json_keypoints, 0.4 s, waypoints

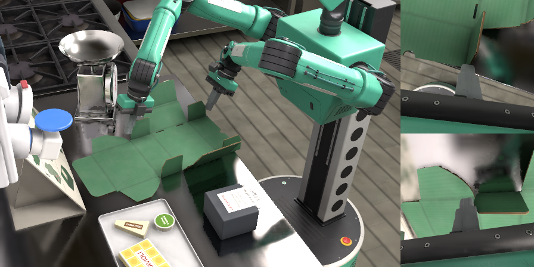R 745 -132 48, 27 0 -96, -96 0 -27, 0. L 432 -133 39, 49 2 -87, 4 -100 -1, 0. Base. Camera 1344 1169 1115, -45 -66 -60, -85 53 5
{"right": {"points": [712.1, -131.5, 163.3, 754.6, -131.8, 50.6, 735.3, -131.8, 45.1]}, "left": {"points": [373.1, -135.5, 143.7, 432.8, -142.6, 39.4, 432.1, -122.6, 39.5]}, "base": [0.0, 0.0, 0.000]}

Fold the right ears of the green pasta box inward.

{"right": {"points": [696.8, -130.9, 181.5, 736.0, -131.2, 67.6, 716.6, -131.2, 62.7]}, "left": {"points": [383.3, -135.0, 156.5, 449.6, -142.0, 56.2, 448.8, -121.7, 56.3]}, "base": [-0.1, 0.1, 0.000]}
